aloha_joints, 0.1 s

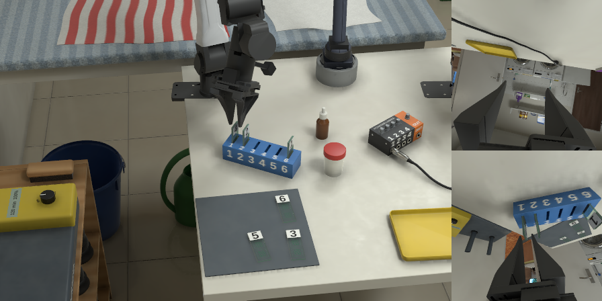R joints 22 -19 129 48 111 41, 300 -239 88, 46 -20 -87, 39 92 -1, 19. L joints 0 -42 154 5 88 -1, 351 294 117, 89 -3 -45, 4 100 0, 75. Camera 1563 -203 1031, -78 -4 -63, -3 100 -2
[0.007, -0.739, 2.687, 0.088, 1.543, -0.018, 1.00, 0.388, -0.325, 2.252, 0.836, 1.939, 0.720, 0.25]

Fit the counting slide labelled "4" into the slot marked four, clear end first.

[0.007, -0.739, 2.687, 0.088, 1.543, -0.018, 1.00, 0.387, -0.317, 2.300, 0.788, 1.939, 0.717, 0.25]
